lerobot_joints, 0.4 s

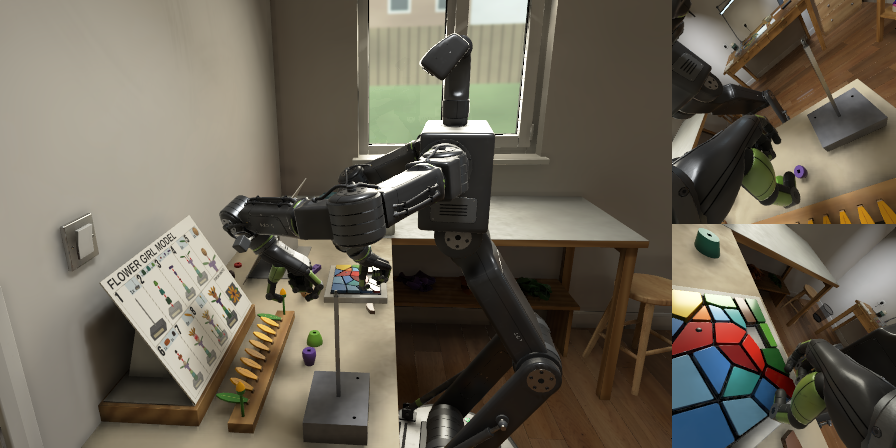R joints 66 7 -109 100 91 -98 -130, 236 -50 798, -1 0 -100, -67 -74 1, 16, tips 17 25 107, 18 68 108, 6 45 62, -10 43 56, -22 41 51. L joints 83 68 -93 95 111 -109 -136, 342 382 960, 0 0 -100, 97 24 0, 29, tips 17 -16 107, 16 -77 108, 7 -43 74, -10 -40 66, -21 -39 60. Torso joints 460. Base. Camera 33 1257 1438, 22 -92 -31, -97 -23 -2
{"right_j1.pos": 66.1, "right_j2.pos": 7.4, "right_j3.pos": -109.1, "right_j4.pos": 99.5, "right_j5.pos": 90.9, "right_j6.pos": -97.6, "right_j7.pos": -129.9, "right_grip.pos": 17, "right_thumb_x.pos": 17.5, "right_thumb_y.pos": 25.1, "right_thumb_z.pos": 106.9, "right_index_x.pos": 18.2, "right_index_y.pos": 67.6, "right_index_z.pos": 107.8, "right_middle_x.pos": 6.3, "right_middle_y.pos": 44.7, "right_middle_z.pos": 62.5, "right_ring_x.pos": -9.8, "right_ring_y.pos": 42.6, "right_ring_z.pos": 55.8, "right_little_x.pos": -21.9, "right_little_y.pos": 41.4, "right_little_z.pos": 50.8, "left_j1.pos": 83.4, "left_j2.pos": 67.8, "left_j3.pos": -92.6, "left_j4.pos": 94.9, "left_j5.pos": 111.3, "left_j6.pos": -109.0, "left_j7.pos": -136.3, "left_grip.pos": 30, "left_thumb_x.pos": 16.6, "left_thumb_y.pos": -16.3, "left_thumb_z.pos": 107.3, "left_index_x.pos": 16.0, "left_index_y.pos": -77.3, "left_index_z.pos": 107.6, "left_middle_x.pos": 6.6, "left_middle_y.pos": -43.2, "left_middle_z.pos": 74.4, "left_ring_x.pos": -9.7, "left_ring_y.pos": -40.2, "left_ring_z.pos": 65.9, "left_little_x.pos": -20.9, "left_little_y.pos": -38.8, "left_little_z.pos": 59.7, "t1.pos": 459.7, "forward.pos": 0.0, "left.pos": 0.0, "turn_left.pos": 0.0}

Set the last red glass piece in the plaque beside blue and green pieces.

{"right_j1.pos": 65.7, "right_j2.pos": 5.2, "right_j3.pos": -106.3, "right_j4.pos": 97.4, "right_j5.pos": 93.4, "right_j6.pos": -97.5, "right_j7.pos": -124.6, "right_grip.pos": 15, "right_thumb_x.pos": 16.6, "right_thumb_y.pos": 26.0, "right_thumb_z.pos": 105.8, "right_index_x.pos": 18.1, "right_index_y.pos": 68.3, "right_index_z.pos": 108.4, "right_middle_x.pos": 6.3, "right_middle_y.pos": 43.7, "right_middle_z.pos": 74.5, "right_ring_x.pos": -9.8, "right_ring_y.pos": 40.6, "right_ring_z.pos": 65.8, "right_little_x.pos": -20.9, "right_little_y.pos": 39.4, "right_little_z.pos": 59.8, "left_j1.pos": 83.4, "left_j2.pos": 67.8, "left_j3.pos": -92.6, "left_j4.pos": 94.8, "left_j5.pos": 111.3, "left_j6.pos": -109.0, "left_j7.pos": -136.4, "left_grip.pos": 30, "left_thumb_x.pos": 16.6, "left_thumb_y.pos": -16.3, "left_thumb_z.pos": 107.3, "left_index_x.pos": 15.9, "left_index_y.pos": -77.2, "left_index_z.pos": 107.6, "left_middle_x.pos": 6.6, "left_middle_y.pos": -43.2, "left_middle_z.pos": 73.7, "left_ring_x.pos": -9.8, "left_ring_y.pos": -40.2, "left_ring_z.pos": 65.7, "left_little_x.pos": -20.6, "left_little_y.pos": -38.8, "left_little_z.pos": 59.8, "t1.pos": 459.7, "forward.pos": -0.1, "left.pos": -0.2, "turn_left.pos": 0.0}
